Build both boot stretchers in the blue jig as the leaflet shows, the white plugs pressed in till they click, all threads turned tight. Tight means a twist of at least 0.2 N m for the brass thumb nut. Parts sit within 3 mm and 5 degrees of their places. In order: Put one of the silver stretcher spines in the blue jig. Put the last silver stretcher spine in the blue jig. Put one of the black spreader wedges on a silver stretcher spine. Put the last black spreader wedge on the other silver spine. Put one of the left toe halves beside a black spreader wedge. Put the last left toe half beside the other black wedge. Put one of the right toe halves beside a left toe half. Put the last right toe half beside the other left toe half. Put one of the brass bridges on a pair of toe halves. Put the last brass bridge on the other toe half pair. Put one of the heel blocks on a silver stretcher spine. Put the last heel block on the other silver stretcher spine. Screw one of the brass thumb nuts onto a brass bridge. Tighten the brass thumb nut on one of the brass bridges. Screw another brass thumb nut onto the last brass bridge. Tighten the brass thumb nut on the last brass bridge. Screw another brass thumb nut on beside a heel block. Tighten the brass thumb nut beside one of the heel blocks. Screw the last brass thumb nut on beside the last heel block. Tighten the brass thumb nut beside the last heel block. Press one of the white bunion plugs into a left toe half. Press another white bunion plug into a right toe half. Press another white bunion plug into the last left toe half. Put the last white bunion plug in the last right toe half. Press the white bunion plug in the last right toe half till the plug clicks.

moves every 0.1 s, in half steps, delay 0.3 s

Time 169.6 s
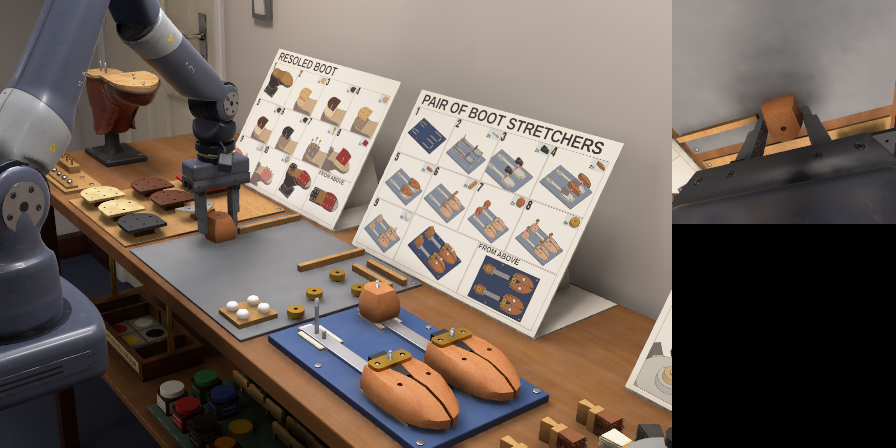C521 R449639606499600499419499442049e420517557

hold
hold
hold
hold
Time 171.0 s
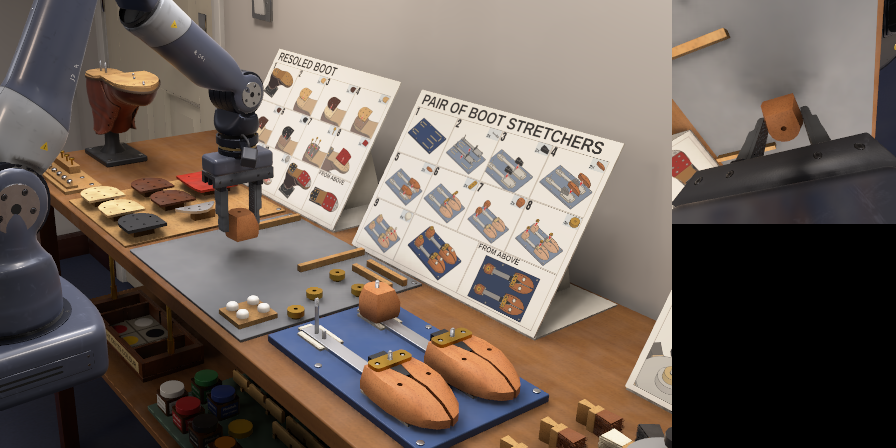C521 R466628581499600500419499442049e422510540

R554482408
R553482406
R549482407
R547480405
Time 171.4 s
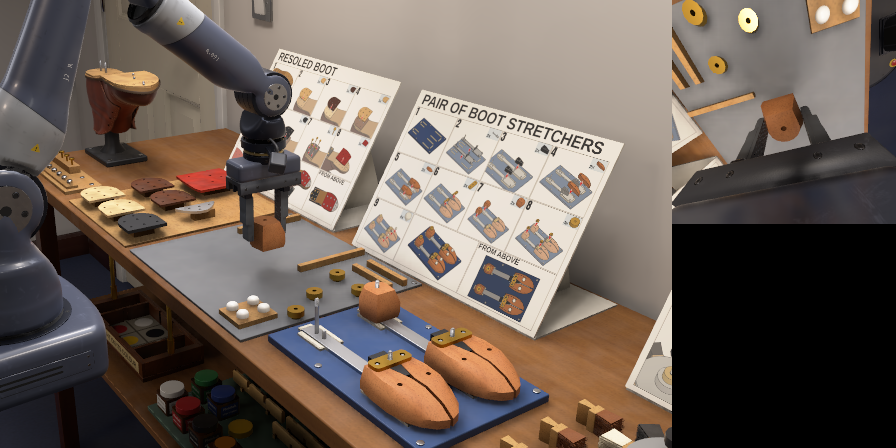C521 R476625564499600500419499442049e425508530

R543482404
R538482400
R534482399
R530482398
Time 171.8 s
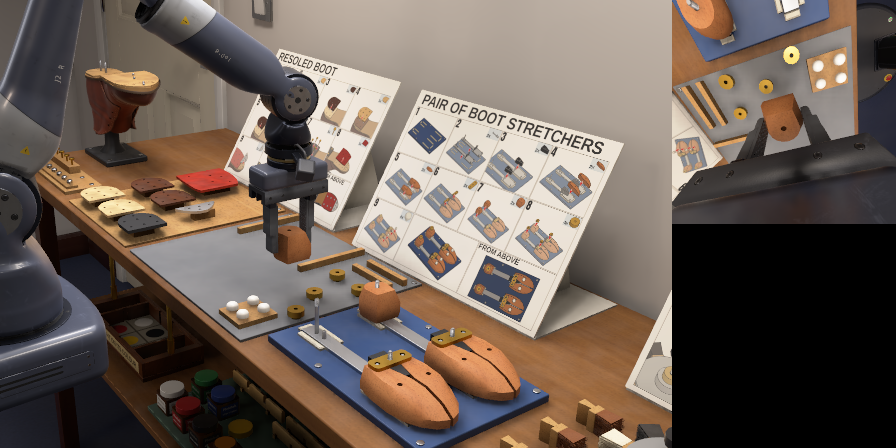C521 R487621543499600501419499442049e427507521

R526488400
R523496407
R517506432
R510514460
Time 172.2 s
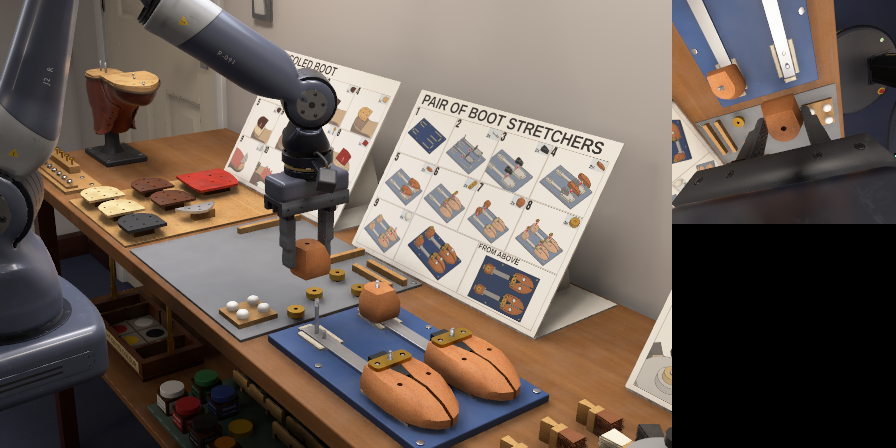C521 R494618519499600501419500442049e428506513

R503512483
hold
hold
hold
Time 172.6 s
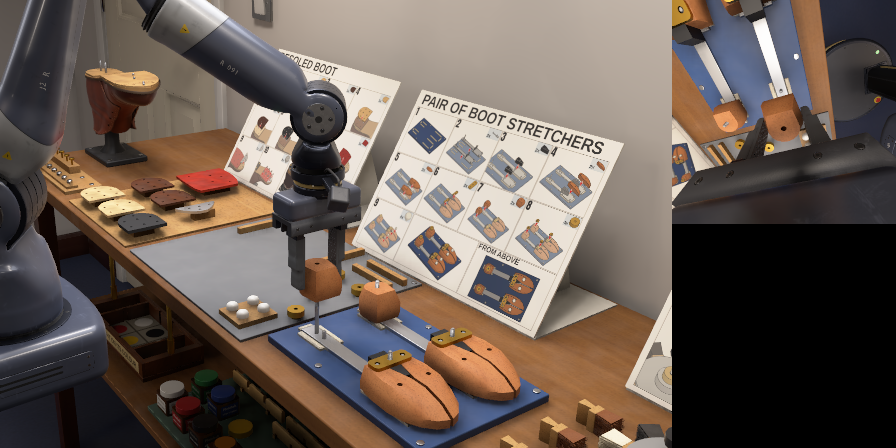C521 R496620511499600500419500442049e431507510

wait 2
R498498502
hold
R498500500500498500500
hold
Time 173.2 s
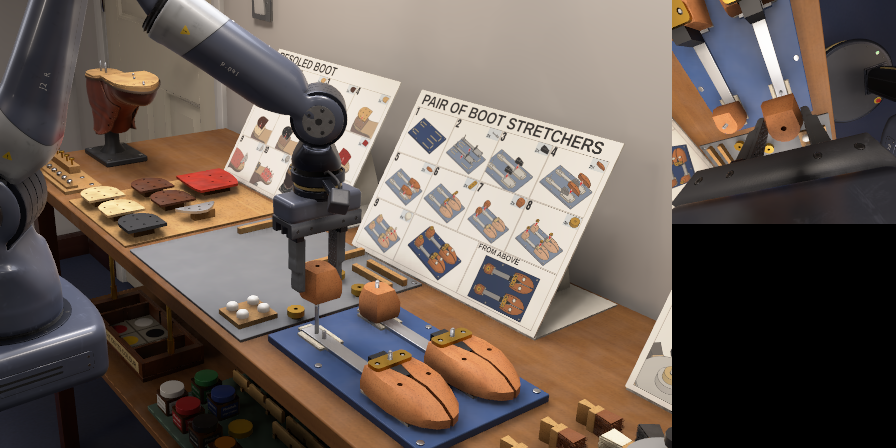C521 R496620511499600500419500442049e430507510

hold
R500502500
R500506500
R500510500498500500500
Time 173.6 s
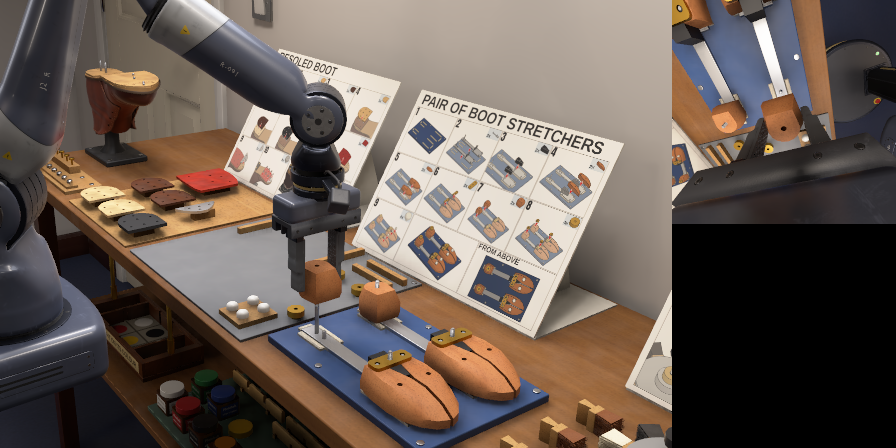C521 R496620511499600500419499441049e430507510

R500510500
R500510500
R500510498
R500510498
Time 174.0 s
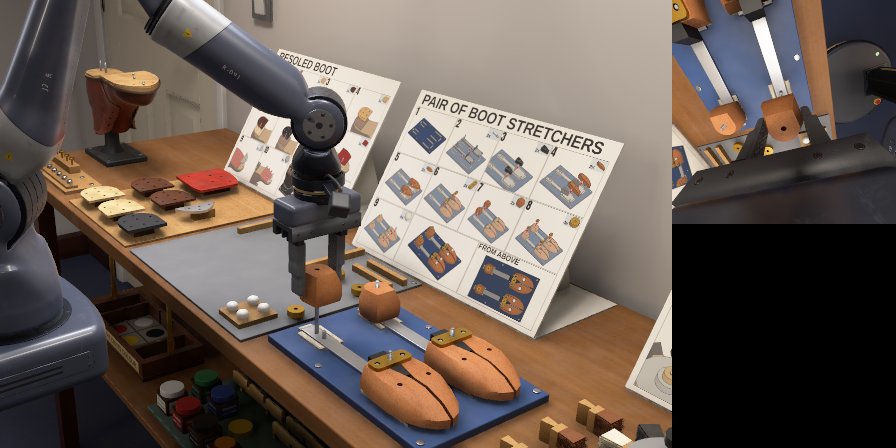C521 R496623512499600499419499441049e432508510

R500510500
hold
hold
R498500502
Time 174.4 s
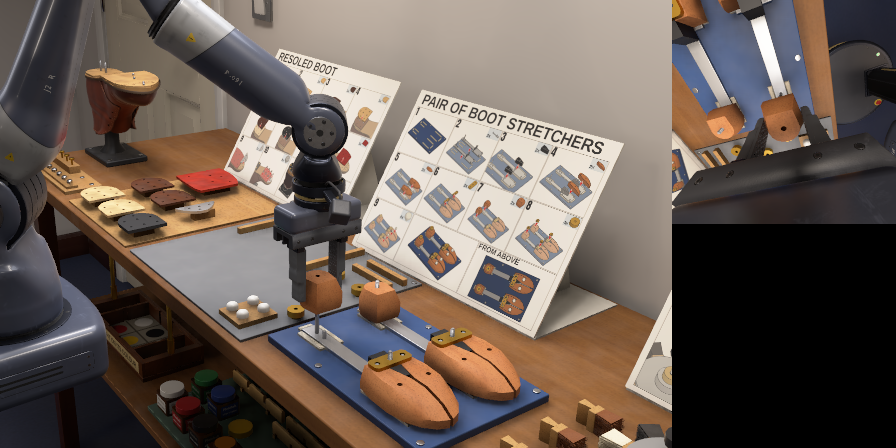C521 R496625511499600499419499441049e433509510

hold
R498502500
R498502498
hold
R497502496
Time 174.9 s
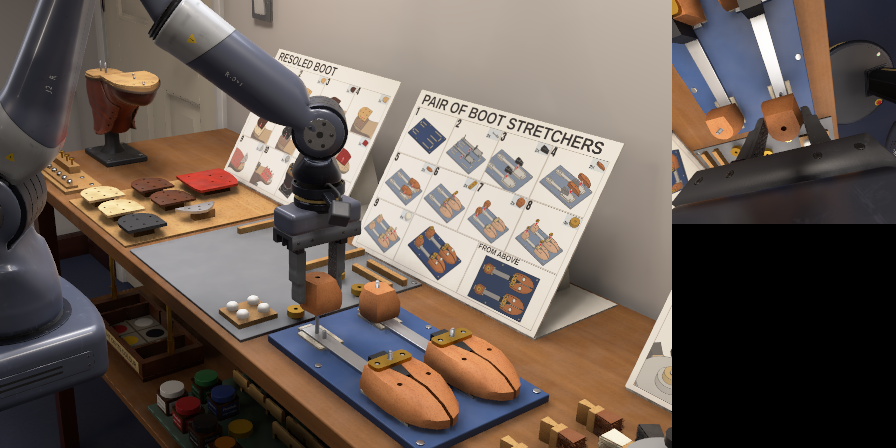C521 R496625512499600499419499441049e433509510

R499502496
hold
R502498500
R502498502
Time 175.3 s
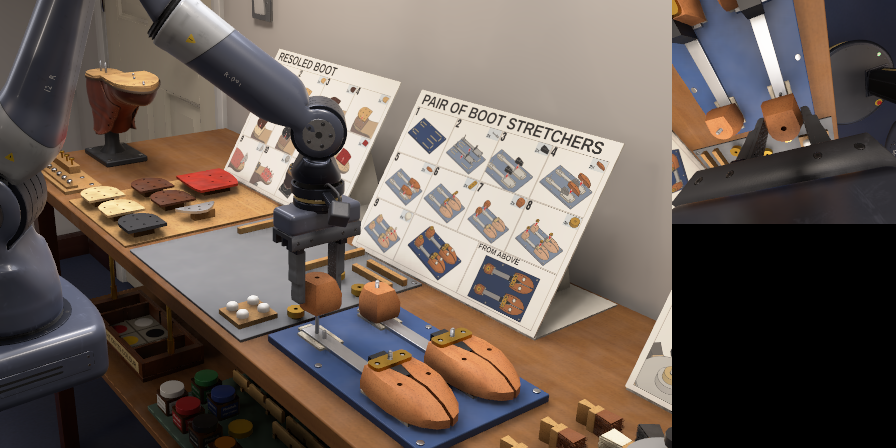C521 R496625511499600499419499441049e433509510

hold
R498498502
R498500502
R498502500
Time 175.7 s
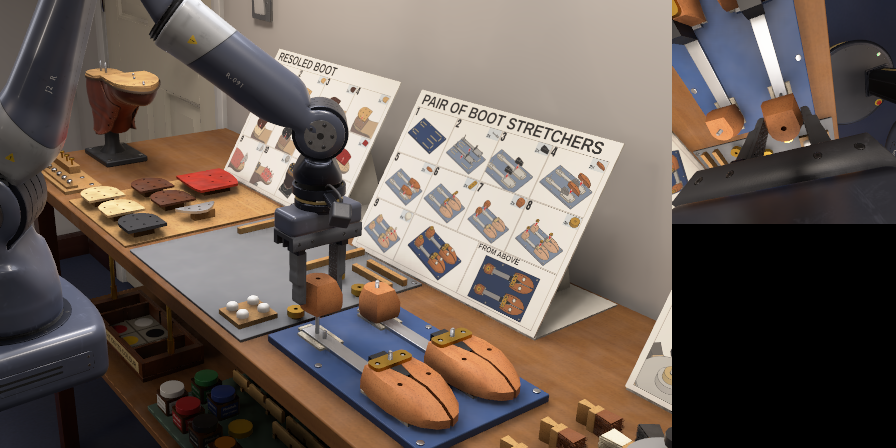C521 R496625511499600499419499441049e434509510

R498502498
hold
hold
hold
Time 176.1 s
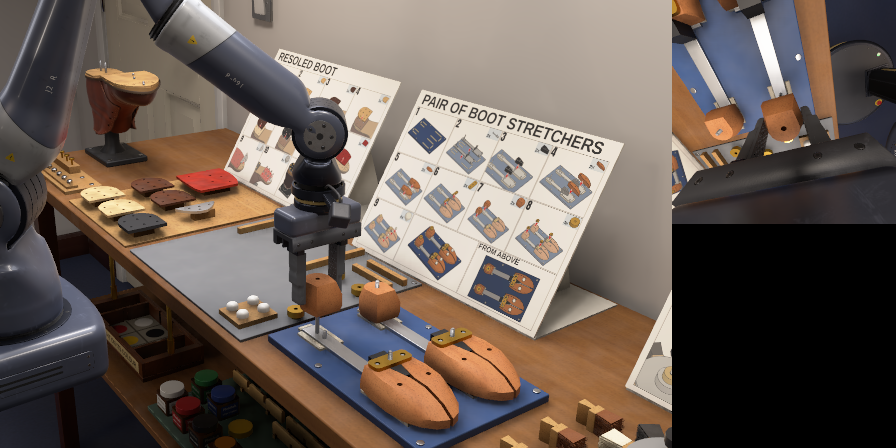C521 R496626511499600499419499441049e434509510

R500506500
R500512500
R500520500
R498524500
R498524500
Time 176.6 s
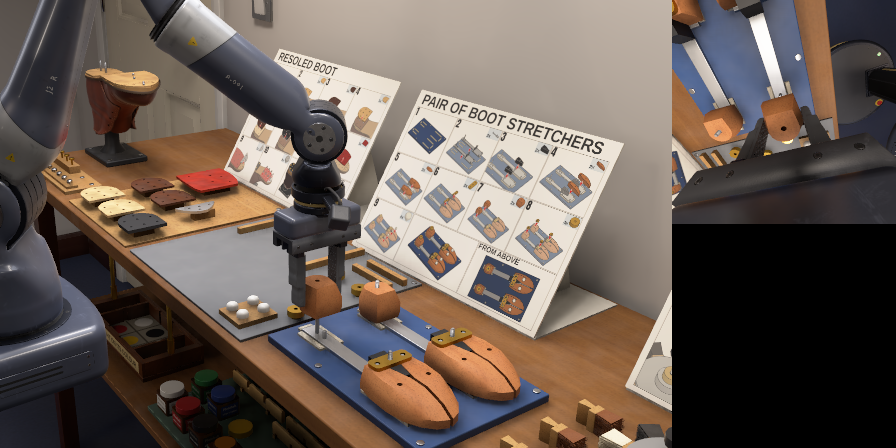C521 R496627512499600499419499441049e435509510

R500520498
R500518498
R500516500
R498514500
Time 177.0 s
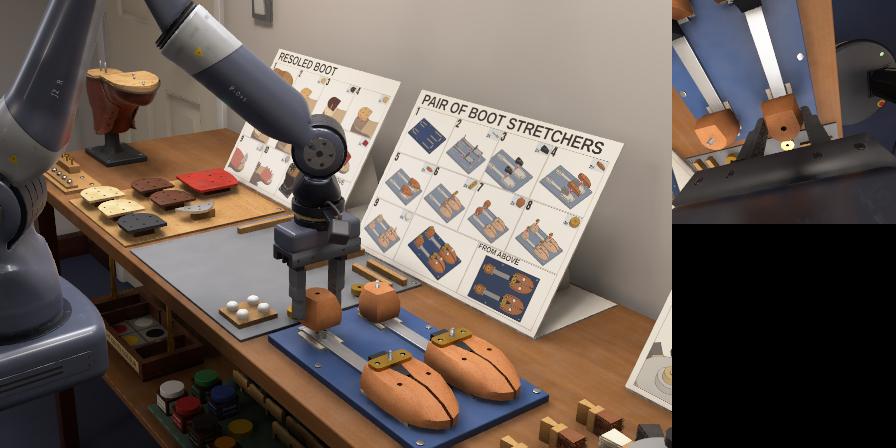C521 R496632511499600499419499441049e438511510

R498512500
hold
hold
hold
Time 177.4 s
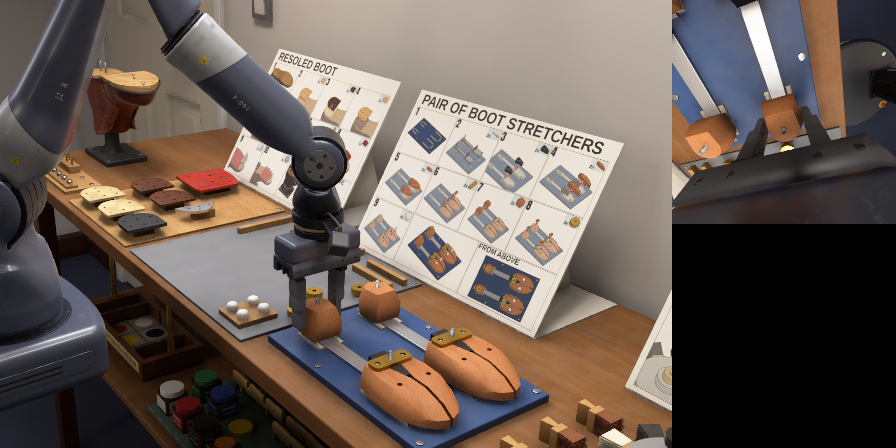C521 R496635511499600499419499441049e440513510

hold
R500500500500500500510
hold
hold
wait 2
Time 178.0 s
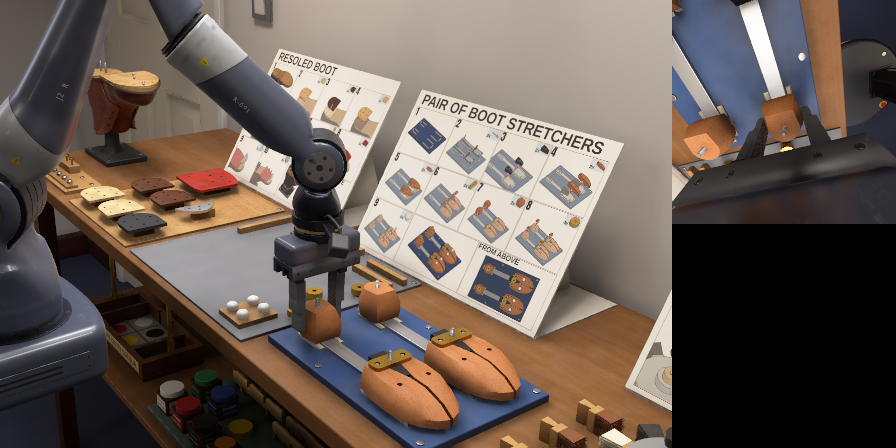C521 R496635512499600499419499441057e440513510

hold
R498484498
R498468498
R500452500
R500444502500498500481
R502444510500488500500
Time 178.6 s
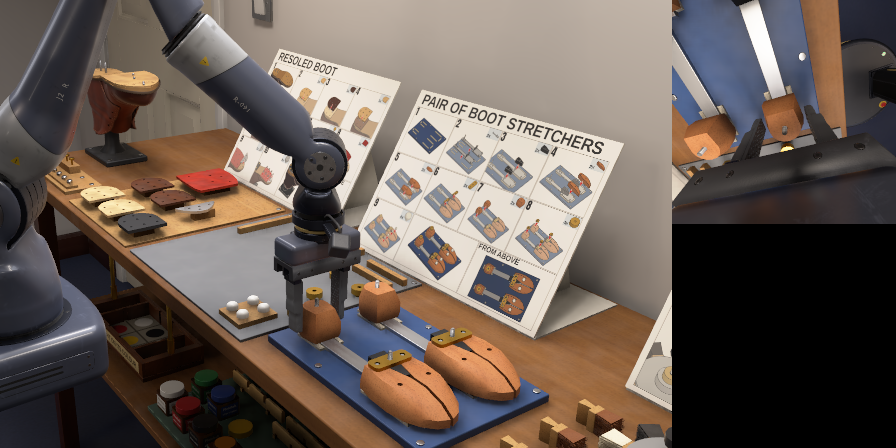C521 R496633511499600499419499441059e438511510

R507450517500476500500
R511474529500458500500
R514498536500442502500
R517508540500434502500
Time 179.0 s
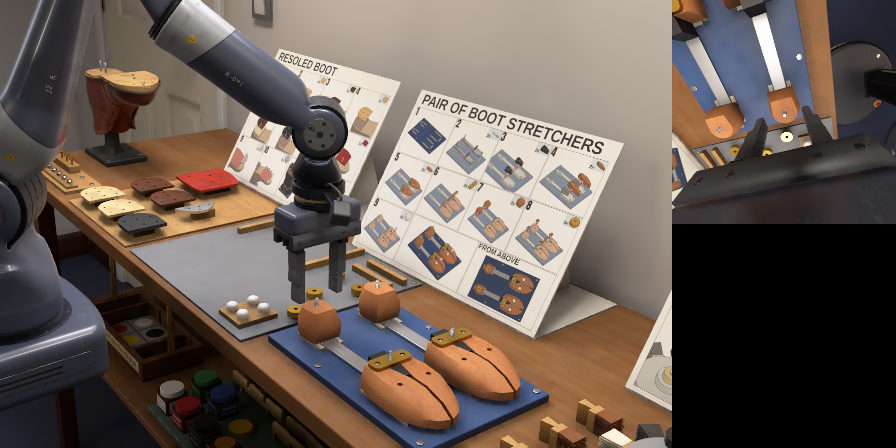C521 R497621513499600499425499434040e431508511

R517508542502434500500
R517508542502434500500
R517508542500434500500
R517508542500434500500
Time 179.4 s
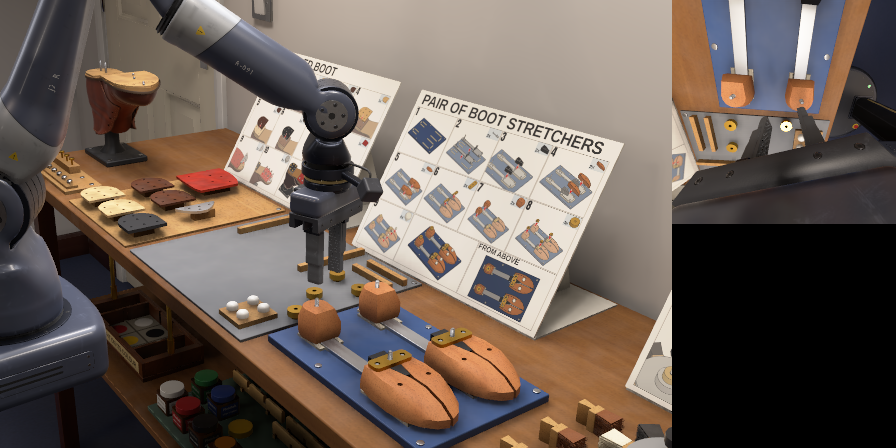C521 R500621521499600499457499410040e434509514

R517508544502434500500
R517508542502436500500
R519508541502434500500
R517508542500434500500
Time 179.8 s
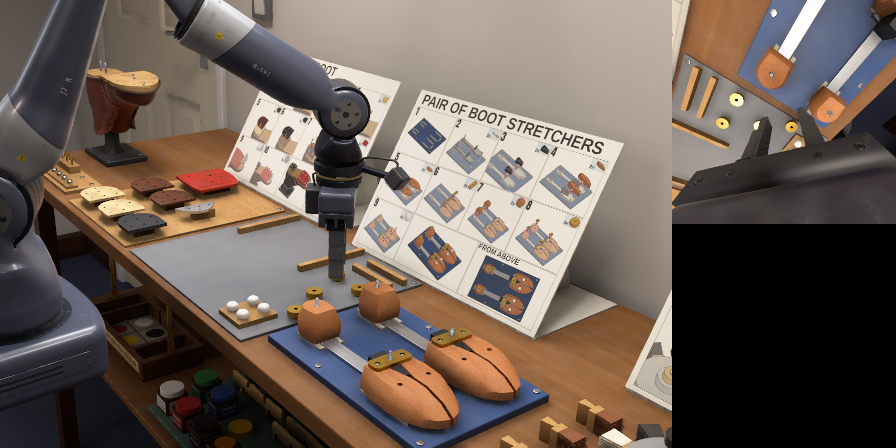C521 R504623531499600500511500401040e439512518

R517508542500434500500
R517508542502434500500
R514512538502438500500
R511524533500448500500
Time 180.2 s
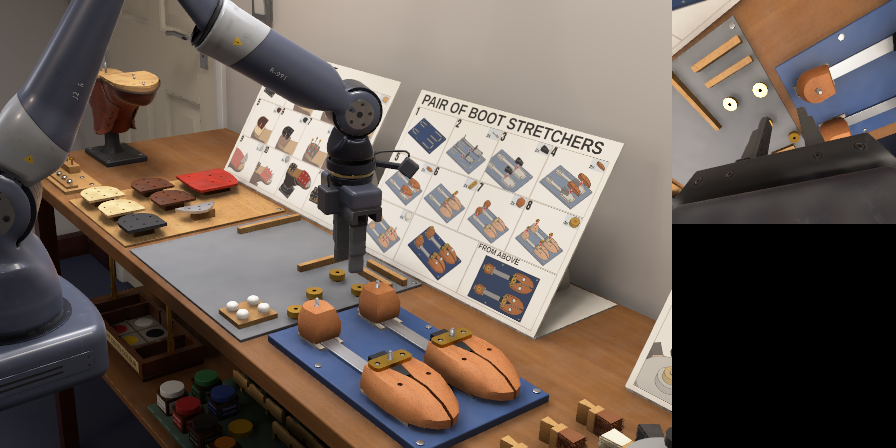C521 R508625539499600500552500415040e443516523

R510538523500464500500
R506540511500482500500
R503536504
R500520500502500498500
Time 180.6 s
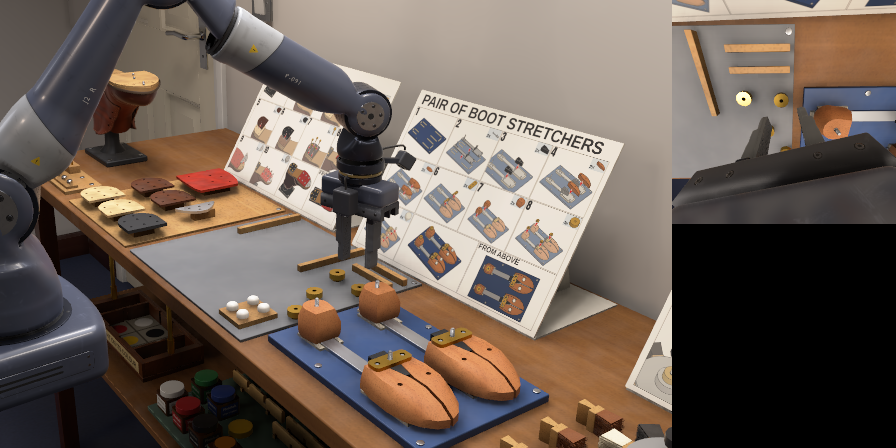C521 R511629547499600500583501444040e447520527

R498506498
hold
hold
hold
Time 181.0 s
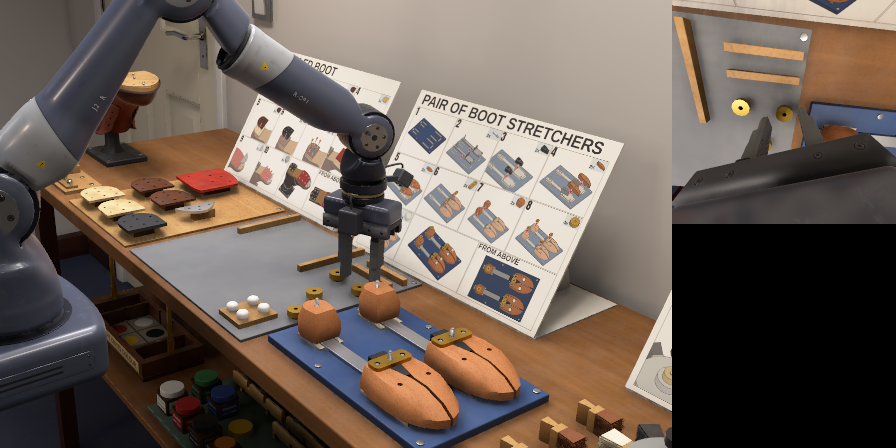C521 R512636548500600500585501448040e450522528

hold
hold
R500498498
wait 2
R498498498
hold
R498502498
R500506500
R500514500
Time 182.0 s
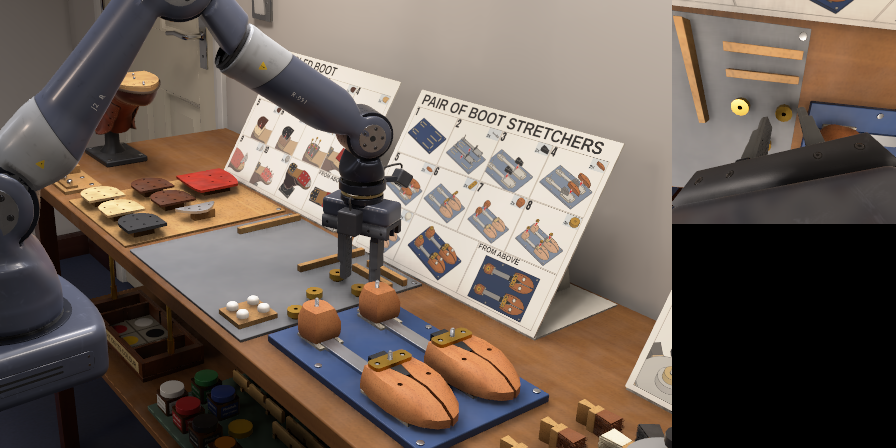C521 R511636548500600500585501448040e449522528

R500520500498500500500
R500522498
R500516498
R498508498
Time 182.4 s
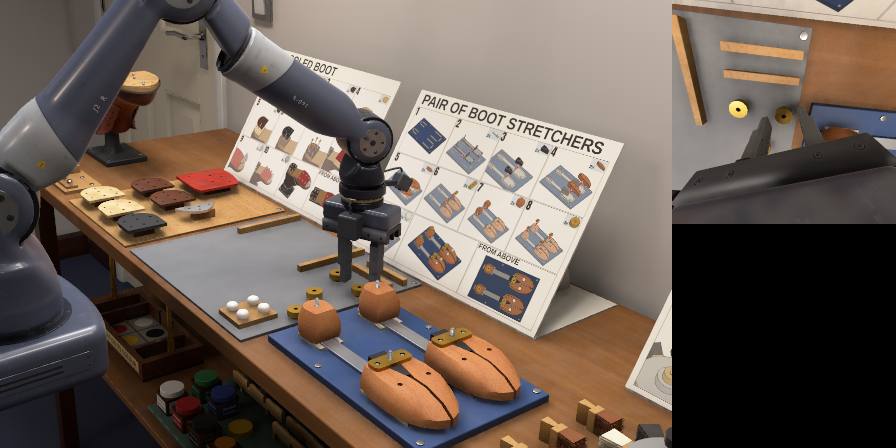C521 R512639548499600500585500448040e451524528

hold
hold
R500500500500500500460
hold
